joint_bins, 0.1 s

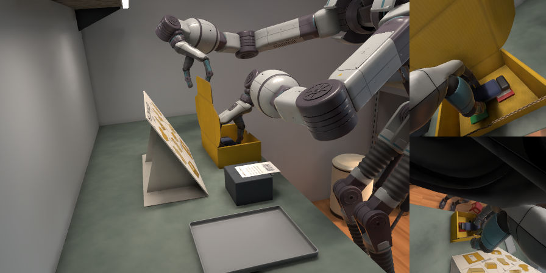R joints 100 34 -61 79 113 -111 -111, 730 -146 264, 8 20 -98, -93 37 0, 39, tips 21 28 153, 30 88 155, 6 88 154. L joints 87 33 -85 119 25 -95 94, 626 5 49, 0 -1 -100, -98 -19 0, 44, tips 21 -26 153, 30 -90 154, 6 -91 154. Torso joints 440. Base. Camera 751 1184 489, -2 -95 -32, -100 5 -8

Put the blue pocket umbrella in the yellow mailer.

128 128 128 128 128 128 128 83 128 128 128 128 128 128 128 128 128 127 128 128 128 128 129 128 62 128 128 128 128 128 128 128 128 128 128 128 128 128
